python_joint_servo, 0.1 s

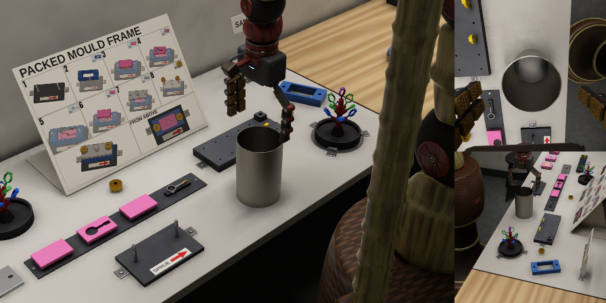R joints -7 5 33 107 0 35 84, 491 57 980, 0 0 -100, -97 -23 0, 132. Torso joints 269. Camera -471 653 1739, 71 -38 -59, -48 -88 -1
arm.servo_j([-0.121, 0.081, 0.574, 1.875, 0.000, 0.604, 1.463])
arm.gripper.move(0.132)
torso.move(0.269)

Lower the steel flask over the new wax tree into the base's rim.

arm.servo_j([-0.121, 0.087, 0.580, 1.874, 0.000, 0.593, 1.464])
